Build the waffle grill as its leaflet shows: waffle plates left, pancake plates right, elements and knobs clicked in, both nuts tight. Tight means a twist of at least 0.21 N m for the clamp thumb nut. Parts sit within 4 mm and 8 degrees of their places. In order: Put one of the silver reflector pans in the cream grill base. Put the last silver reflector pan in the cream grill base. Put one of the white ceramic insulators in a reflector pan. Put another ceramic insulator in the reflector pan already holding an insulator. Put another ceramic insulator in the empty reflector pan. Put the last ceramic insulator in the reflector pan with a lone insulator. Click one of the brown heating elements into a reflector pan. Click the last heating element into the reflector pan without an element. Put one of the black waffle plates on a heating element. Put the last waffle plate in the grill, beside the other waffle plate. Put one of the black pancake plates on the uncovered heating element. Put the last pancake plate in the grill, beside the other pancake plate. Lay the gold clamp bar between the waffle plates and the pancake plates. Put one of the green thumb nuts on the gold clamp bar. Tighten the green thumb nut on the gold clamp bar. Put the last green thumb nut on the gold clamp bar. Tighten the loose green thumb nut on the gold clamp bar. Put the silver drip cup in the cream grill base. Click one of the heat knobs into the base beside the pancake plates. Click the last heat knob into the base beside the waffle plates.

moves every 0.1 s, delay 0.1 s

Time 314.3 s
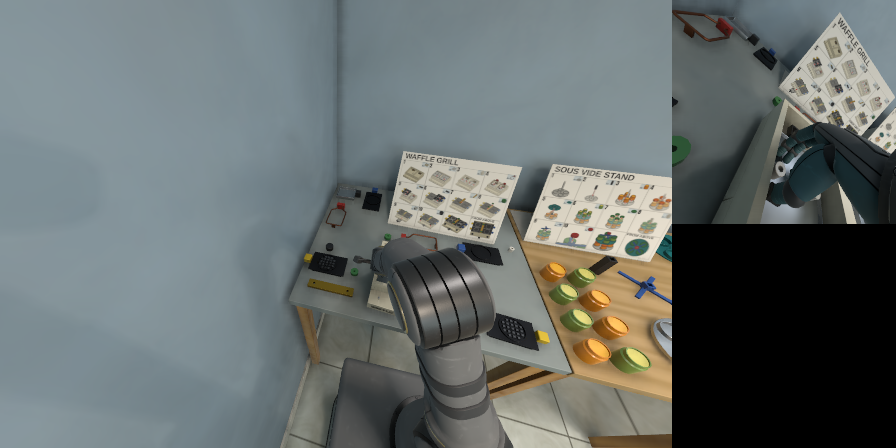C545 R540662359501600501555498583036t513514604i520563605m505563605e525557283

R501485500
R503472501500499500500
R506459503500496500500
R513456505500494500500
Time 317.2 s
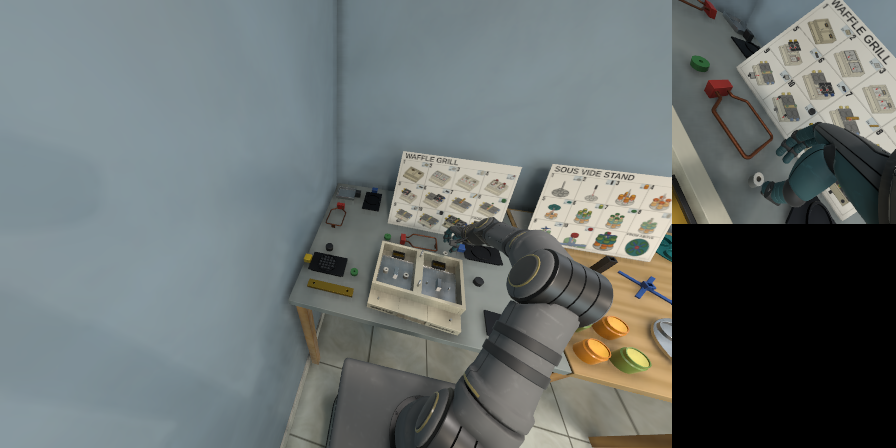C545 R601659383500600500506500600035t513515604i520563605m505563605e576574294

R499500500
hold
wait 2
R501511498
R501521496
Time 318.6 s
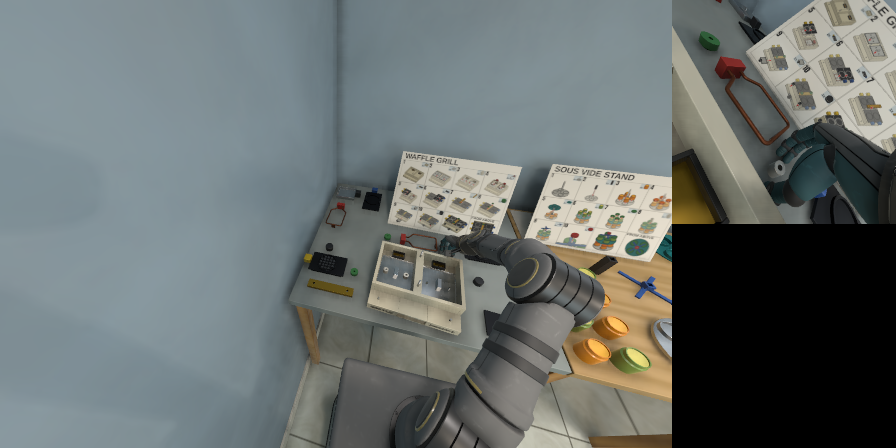C545 R601671382500600500506500600035t513515604i520563605m505563605e580579296

hold
Rt500502500i500498500m500498500
Rt500505500i500496500m500495500
Ri500496500
Ri500496500m500495500
Rt500503500i500496500m500495500
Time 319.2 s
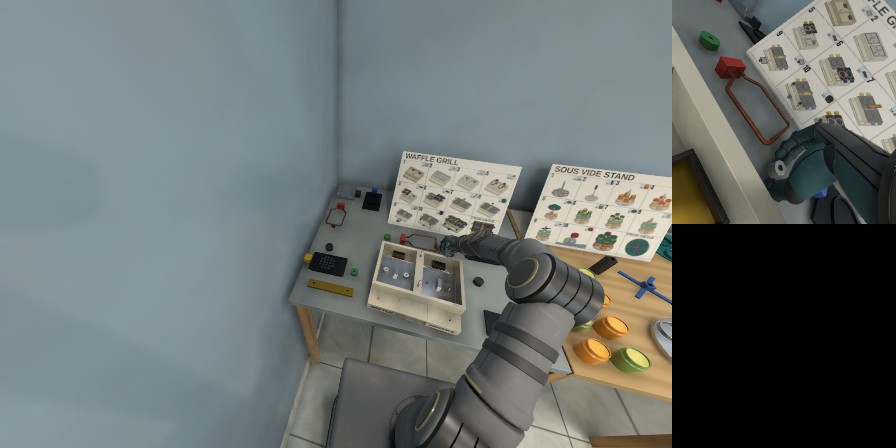C545 R601671383500600500506500600027t513519604i520559605m505558605e580579296

Ri500496500m500495500
Rt500503500i500496500m500495500
Rt499503500i500496500m500495500
Rt499503500i500496500m500495500
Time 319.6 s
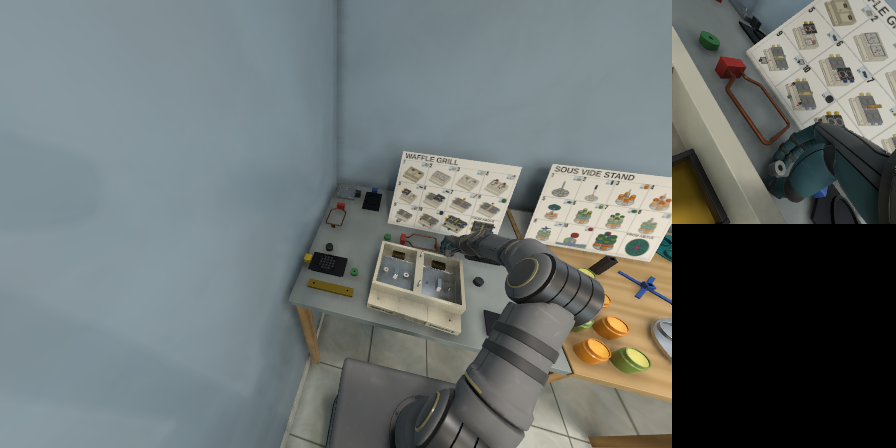C545 R601671383500600500506500600019t513522604i520554605m505552605e580579296

Rt500503500i500496500m500495500
Rt500503500i500495500m500495500
Rt500499500i500495500m501500500
Ri500495500m500501499
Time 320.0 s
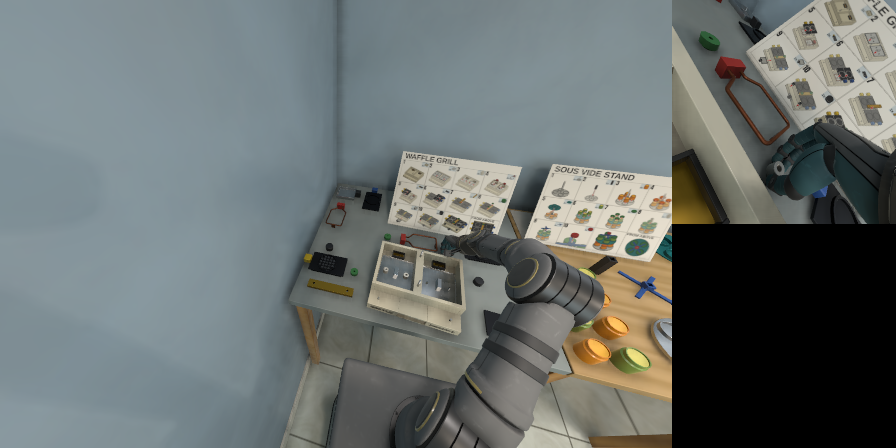C545 R601671383500600500506500600012t513524604i520550605m505548606e580579296

Rt500503500i500499500m500497499
Rt501509498i499499499m500495498
Rt501507499i500500499m500496499
Rt501505499m500498499
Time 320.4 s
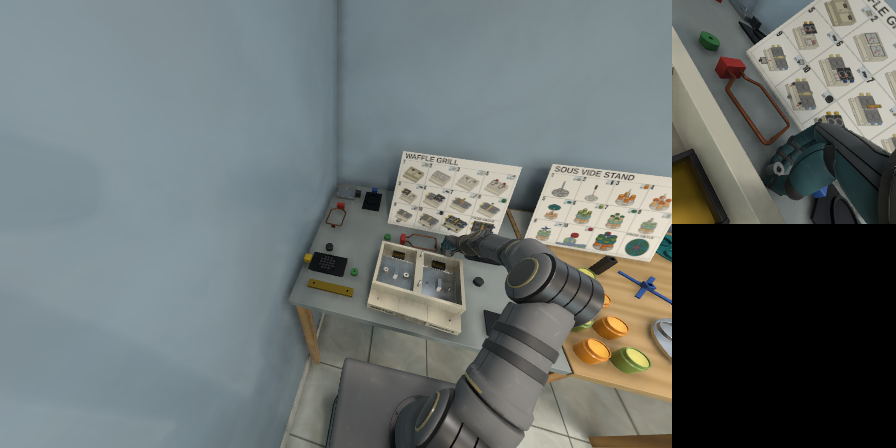C545 R601671383500600500506500600011t513524604i520548605m506547605e580579296

Rt500505499i500498499m499497499
R500498500t500506499
R500489500
R500477499
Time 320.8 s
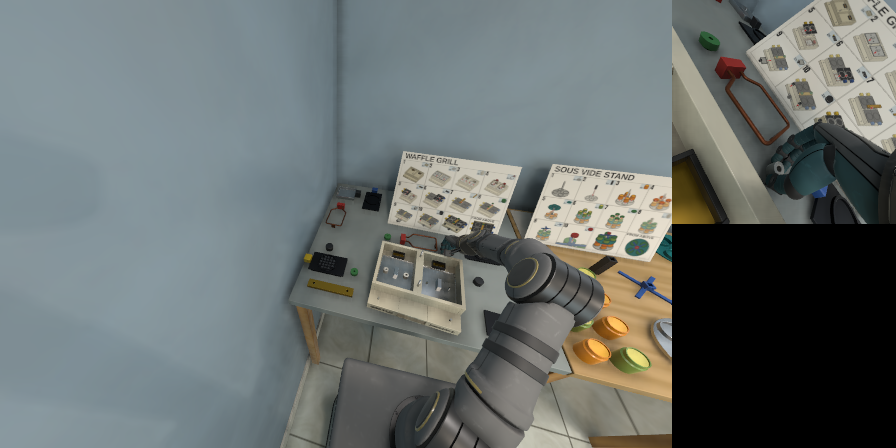C545 R601671383500600500506500600011t513524604i520548605m505547605e580579296

R499461496t500506498i499497499m500496498
R497450491m500496499
R493443478
R489444464
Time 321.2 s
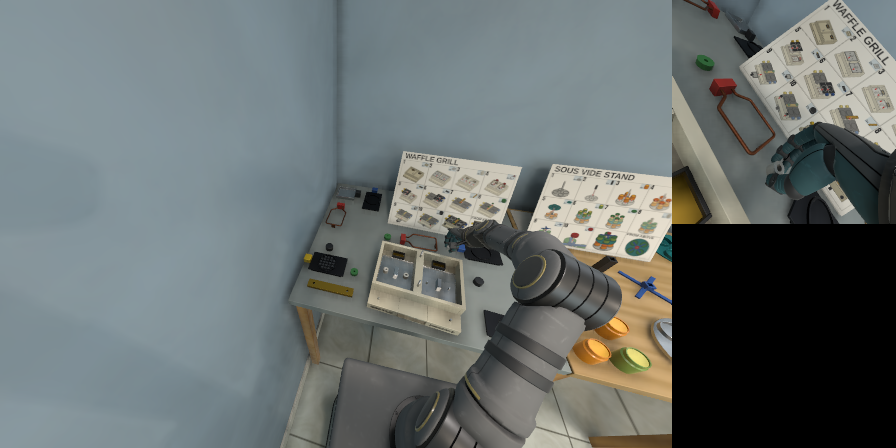C545 R601657381501600500506500600010t513525604i520549605m505546605e576572293

R484457448t500507499i499496499m500496498
R480474438t500508498
R478493432
R478507433i499496499
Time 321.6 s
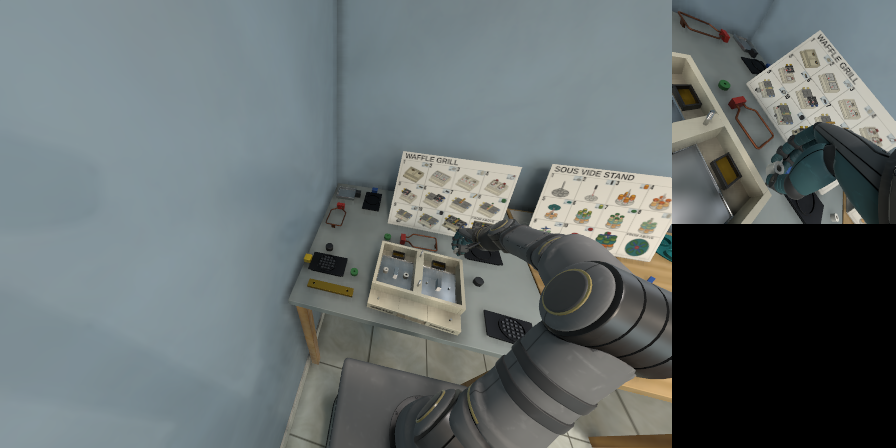C545 R595643363501600501506499600010t513525604i520548605m505546605e568558278

R482521444t501508498
R487530458m500496498
R493533475
R497529488
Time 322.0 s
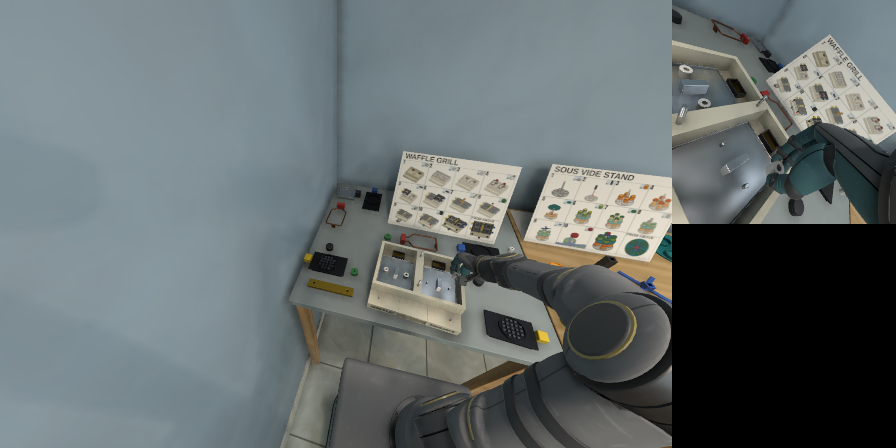C545 R589650345501600501506499600010t513525604i520549606m505546605e563552266

R499518496
hold
hold
hold
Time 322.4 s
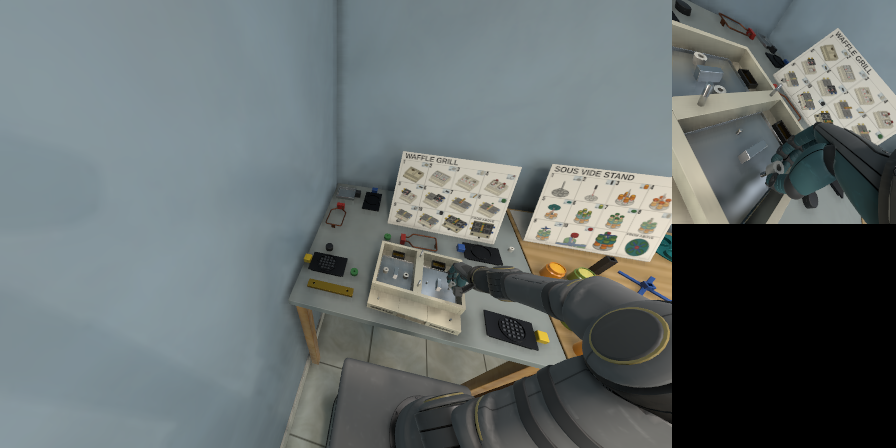C545 R588656342501600500506500600010t513525604i520549606m505546605e569554265

R500501501
R501502501
R501505501
R501507500501500500500
R500509500
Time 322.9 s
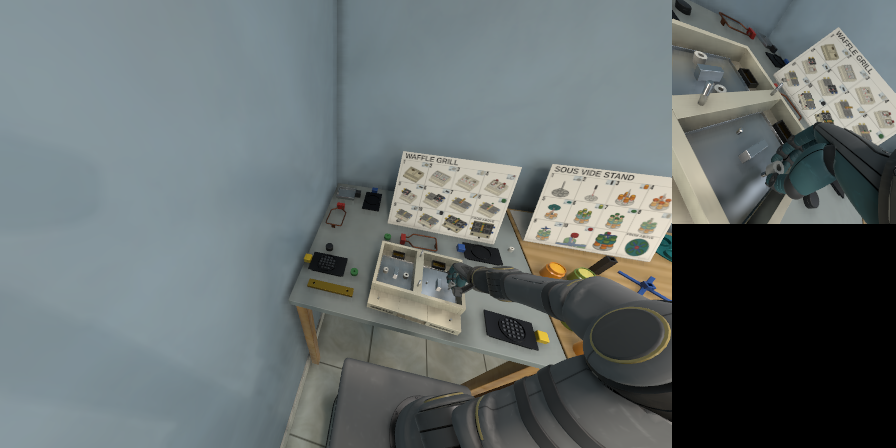C545 R588657343500600500506500600010t513525604i520549606m505546605e569555265

R500509500
hold
hold
hold
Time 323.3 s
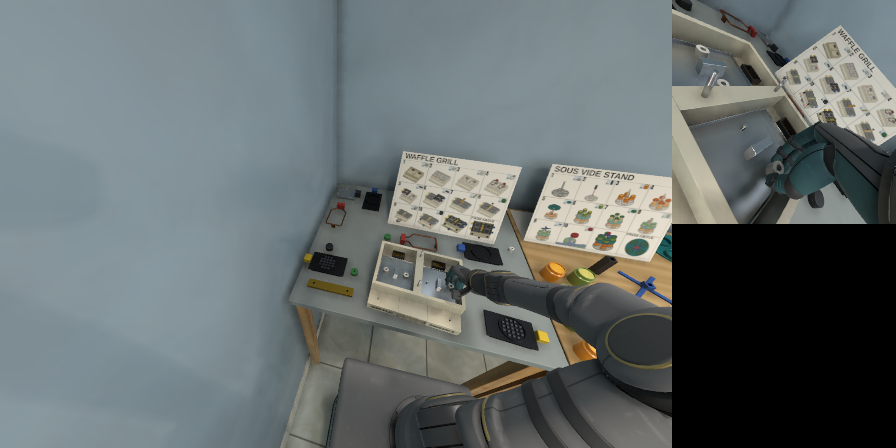C545 R588660343500600501506499600010t513525604i520549606m505546605e574557264

R500504500500500499500
R500507501500500497500
R500507501
hold
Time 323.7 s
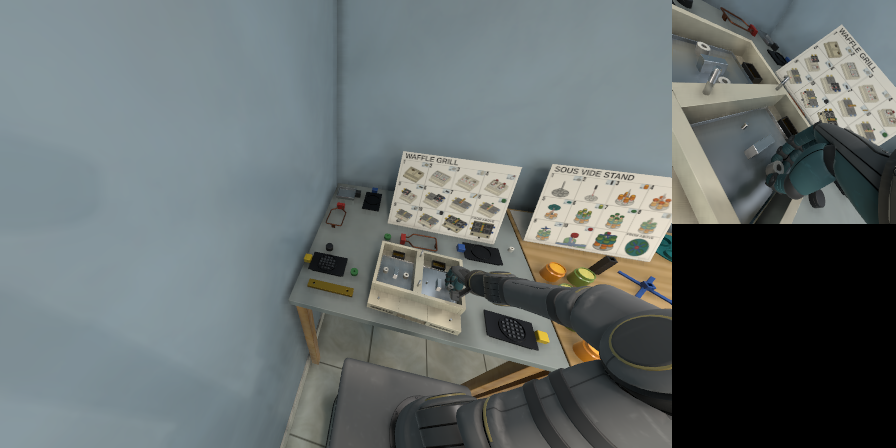C545 R588661343502600501506499600010t513525604i520549606m505546605e575557264

R500501500
hold
hold
Rt499506499i499497499m500497499
Rt500502500i500499500m500499500
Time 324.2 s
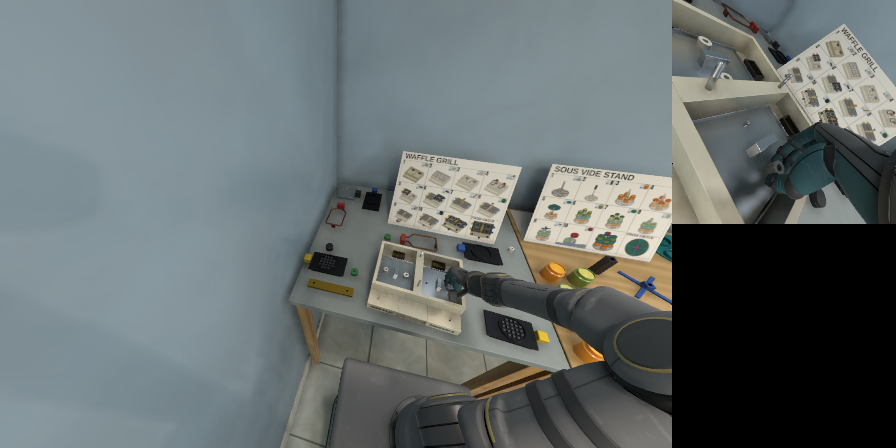C545 R588662343503600501506499600009t513525604i520549606m505546605e576558264

Rt500499500i500501500m500501500
Ri500501500m500501500
Rt500498500i500502500m500502500
Rt500498500i500503500m500503500
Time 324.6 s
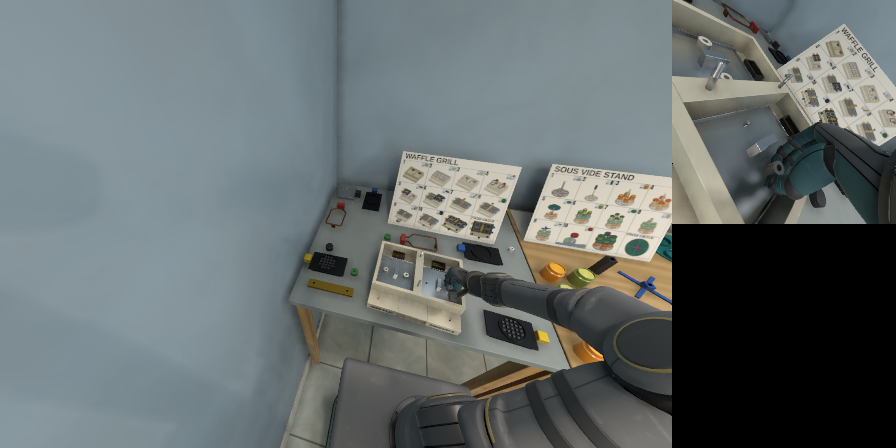C545 R588662343503600501506499600012t513524605i520550606m505547606e576558264

Rt500494500i500507500m500508500
Rt500490500i500512500m500514500
hold
Rt500495500
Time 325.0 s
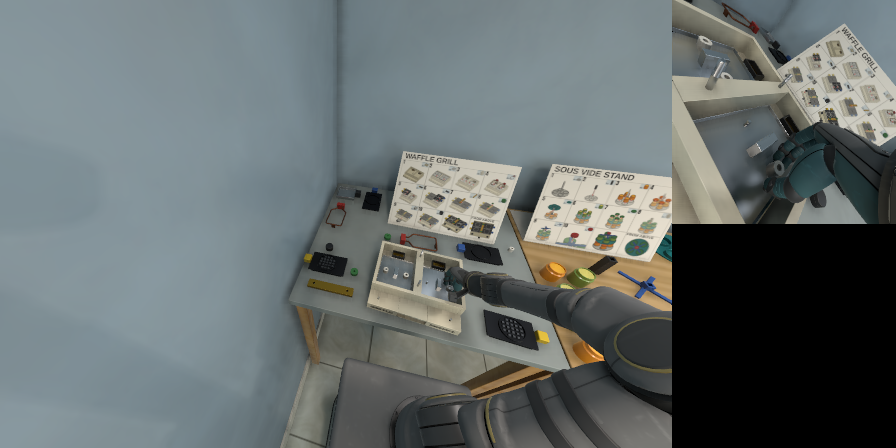C545 R588662343503600501506499600025t513518605i520557606m505555606e576558264

Rt500500499
Rt500502500
R501498500
R501490500
R501480501
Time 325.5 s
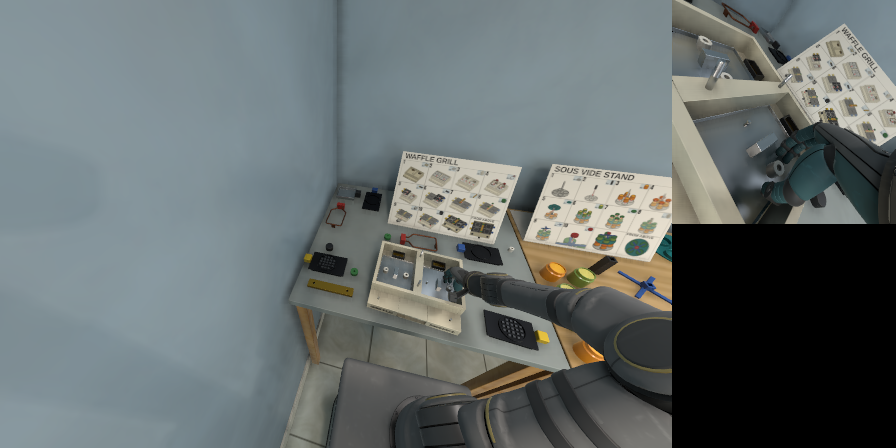C545 R588662343503600501506499600035t513515604i520563606m505563606e576558264

R501467504500502500500
R502457509500505500500
R505458516500506501500
R507465522500507501500
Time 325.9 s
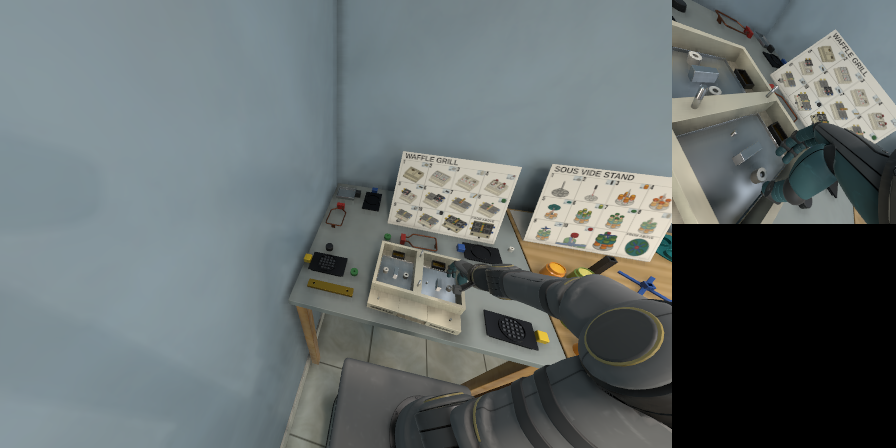C545 R589652344503600501508499600035t513516605i520563606m505563606e564553265

R509473525499506501500
R510476527499506500500
R511481530500507500500
R512487533500508500500
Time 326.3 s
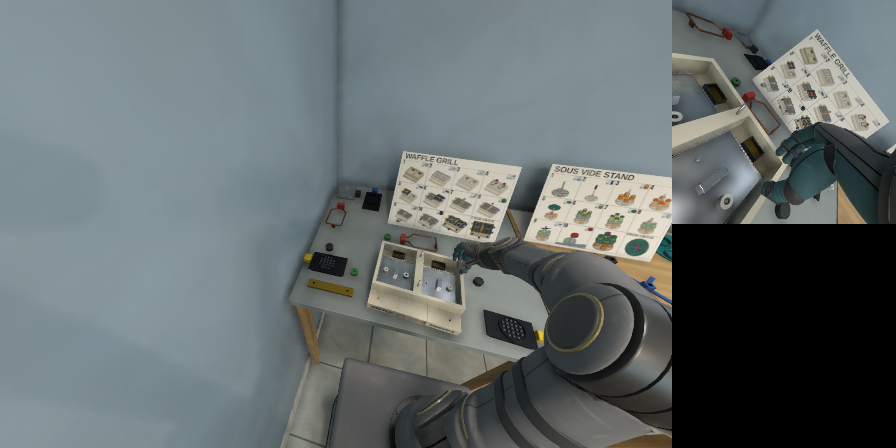C545 R591642351502600500515499599035t513516605i520563606m505563606e558551268

R513492535500508500500
R513494538500508500500
R517497549501510501500
R521502561501513501500
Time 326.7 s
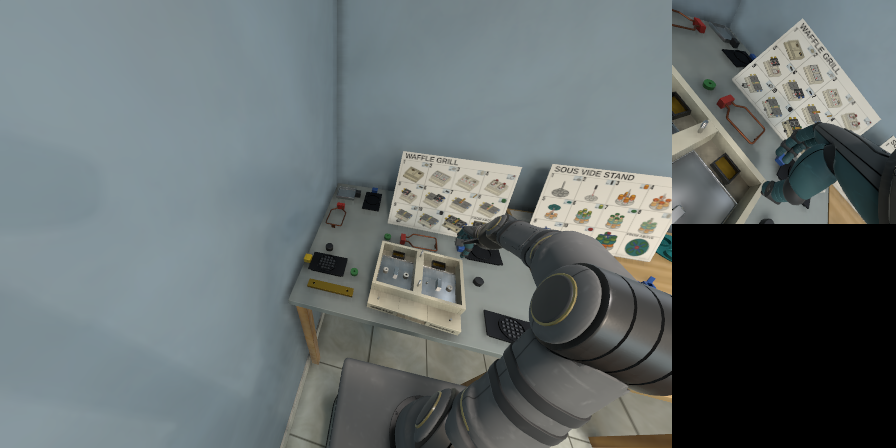C545 R596637364502600499525500597035t513516605i520563606m505563606e561554275

R523512568500515501500
R522524567500515500500
R519538555501513500500
R515548542501511500500
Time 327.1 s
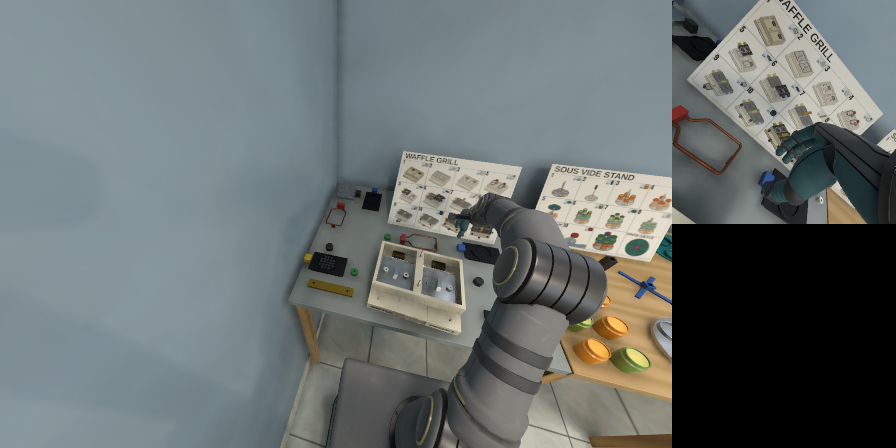C545 R603640385500600499540501592035t513516605i520563606m505563606e564566294

R509549525501509500500
R505544514501507500500
R502528505
R502514501
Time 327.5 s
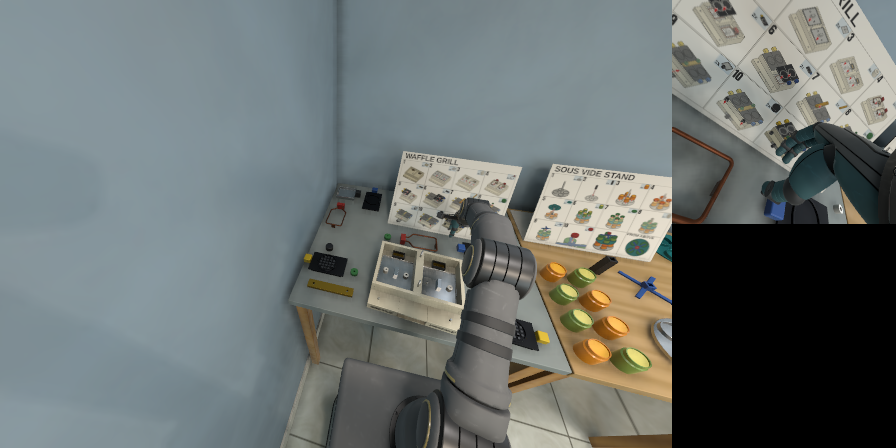C545 R607656397500600499551501586035t513516605i520563606m505563606e565581307

hold
hold
hold
B500499500
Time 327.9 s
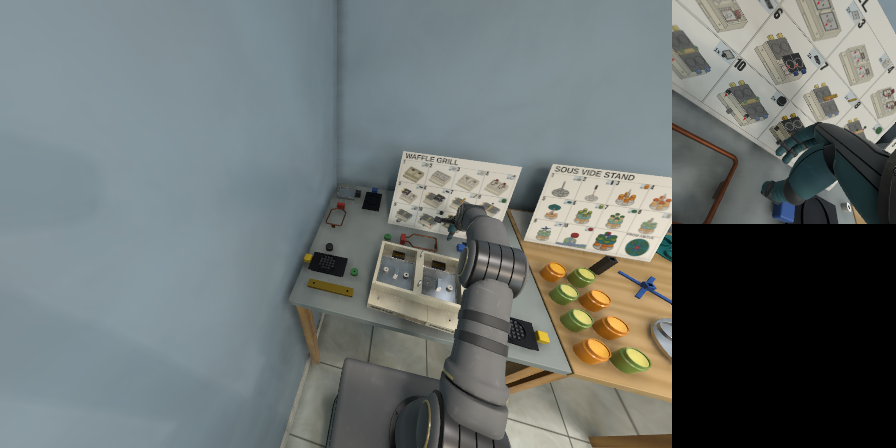C545 R607660397500600499552501585035t513516605i520563606m505563606e565583308

B501493499
B502480498
B504466497
B505453496
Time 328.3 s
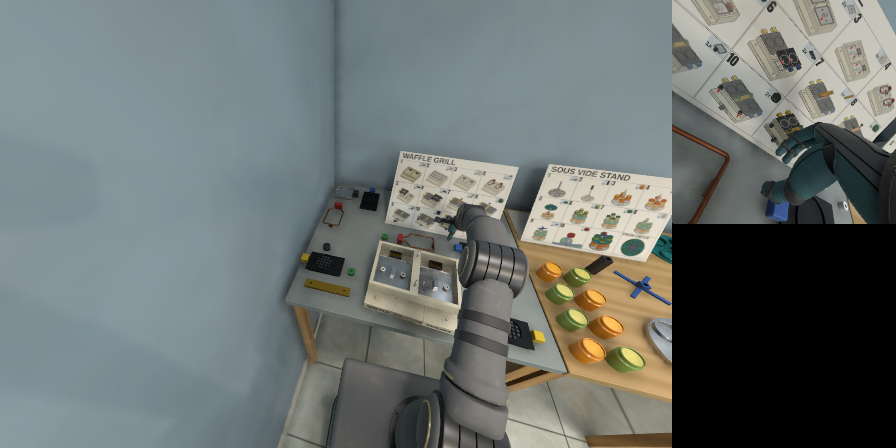C545 R608659397500600500552500585035t513516605i520563606m505563606e564583308

R502500500 B506443494
B507437493
B507435493
B507437494
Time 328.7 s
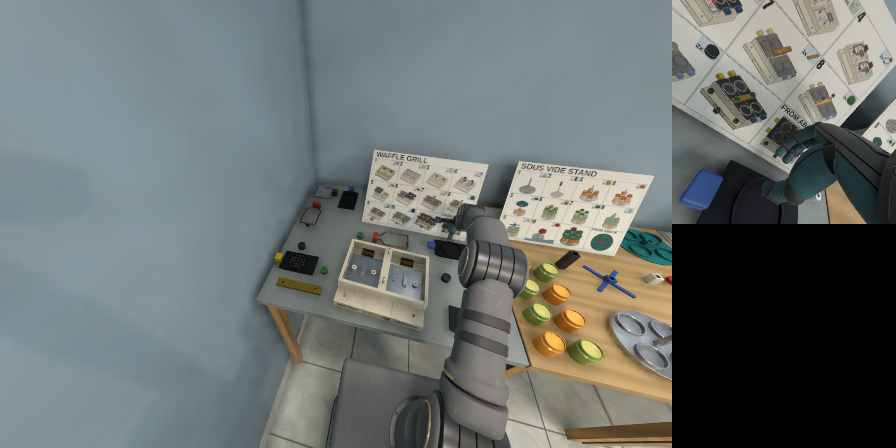C545 R608660397500600500552500585035t513516605i520563606m505563606e561583309

B507443495
B506452495
B504463496
B502477498
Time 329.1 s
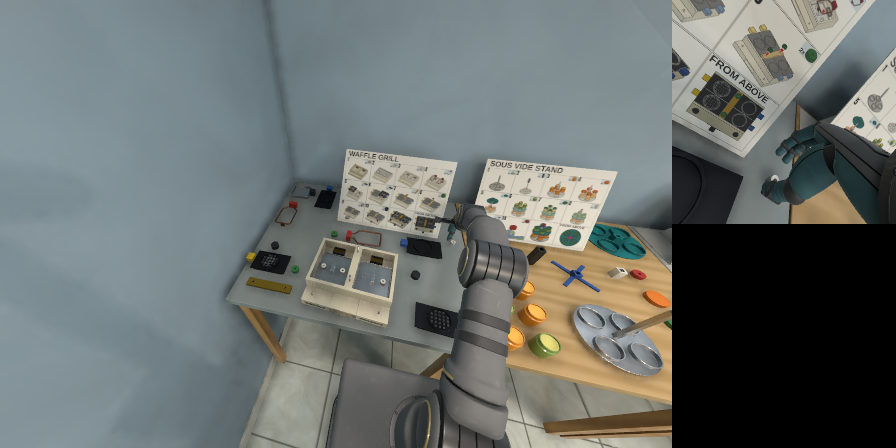C545 R607660397500600500552501585035t513516605i520563606m505563606e562583308

hold
hold
hold
hold
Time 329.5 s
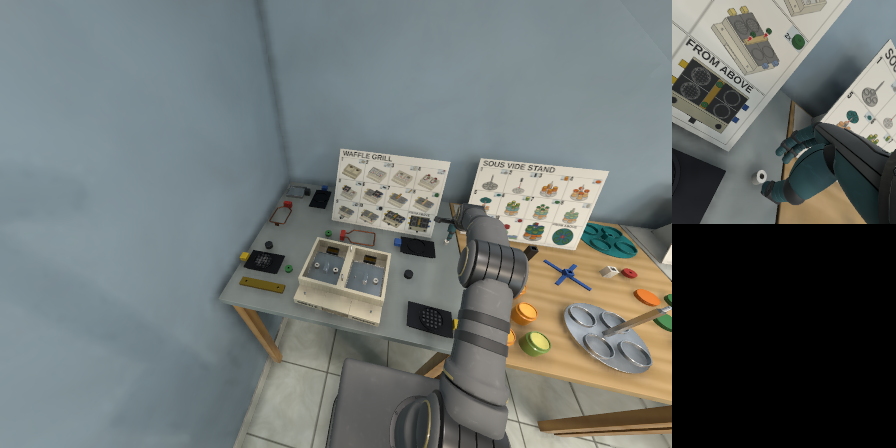C545 R607660397500600500552500585035t513516605i520563606m505563606e565583308

hold
hold
hold
R501510500
R502521500
